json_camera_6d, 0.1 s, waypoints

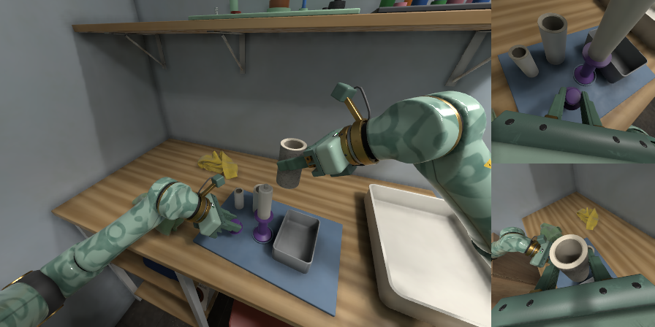R 98 -8 390, -58 17 80, 70 -41 59, 50. L -33 170 524, 62 46 63, 39 52 -76, 27. Base. Camera 509, 0 -83 -56
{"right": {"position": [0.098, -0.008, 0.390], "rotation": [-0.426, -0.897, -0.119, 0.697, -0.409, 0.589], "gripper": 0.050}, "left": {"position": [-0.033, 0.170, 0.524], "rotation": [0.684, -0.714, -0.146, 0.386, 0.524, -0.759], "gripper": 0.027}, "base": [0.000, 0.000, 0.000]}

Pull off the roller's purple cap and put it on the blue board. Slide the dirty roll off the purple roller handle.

{"right": {"position": [0.151, 0.058, 0.416], "rotation": [-0.425, -0.896, -0.125, 0.688, -0.410, 0.599], "gripper": 0.040}, "left": {"position": [-0.036, 0.199, 0.545], "rotation": [0.682, -0.718, -0.138, 0.394, 0.520, -0.758], "gripper": 0.000}, "base": [0.000, 0.000, 0.000]}
